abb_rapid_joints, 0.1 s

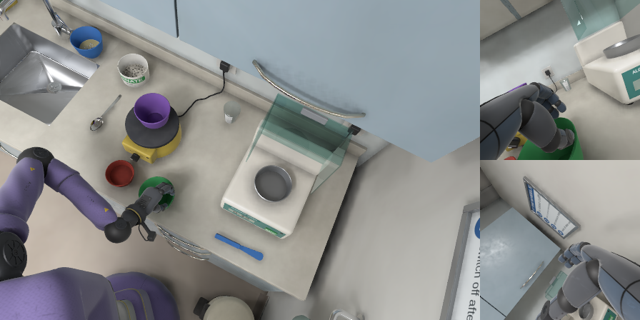R joints 73 42 -24 125 -114 58 -62, 426 -119 640, 10 99 5, 99 -10 2, 83, tips 17 -11 104, 26 92 107, 7 92 107. L joints 14 62 -49 132 -14 -93 116, 397 366 120, 45 10 -89, -56 -74 -37, 31, tips 17 -17 105, 26 -64 107, 7 -64 107. Torso joints 482. Camera 416 71 1190, 22 31 -92, 94 -32 12
T_ROB_R: MoveAbsJ [73.0,41.7,-24.0,124.8,-114.4,57.7,-61.8], vmax, fine, tool0;
T_ROB_R: g_MoveTo 82.6;
T_ROB_R: Set_thumb [16.7,-10.8,104.2];
T_ROB_R: Set_index [26.3,91.7,106.6];
T_ROB_R: Set_middle [7.2,91.7,106.6];
T_ROB_L: MoveAbsJ [13.9,62.3,-49.3,132.3,-13.9,-93.4,115.8], vmax, fine, tool0;
T_ROB_L: g_MoveTo 31.1;
T_ROB_L: Set_thumb [17.0,-17.0,105.4];
T_ROB_L: Set_index [26.3,-63.7,106.6];
T_ROB_L: Set_middle [7.2,-63.7,106.6];
Set_torso [482.3];

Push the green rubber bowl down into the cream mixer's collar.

T_ROB_R: MoveAbsJ [73.0,41.7,-24.0,124.8,-114.4,57.7,-61.7], vmax, fine, tool0;
T_ROB_L: MoveAbsJ [11.5,63.2,-49.7,135.4,-15.7,-95.9,117.2], vmax, fine, tool0;
T_ROB_L: g_MoveTo 31.4;
T_ROB_L: Set_thumb [17.1,-17.0,105.4];
T_ROB_L: Set_index [26.3,-63.5,106.6];
T_ROB_L: Set_middle [7.2,-64.4,106.5];
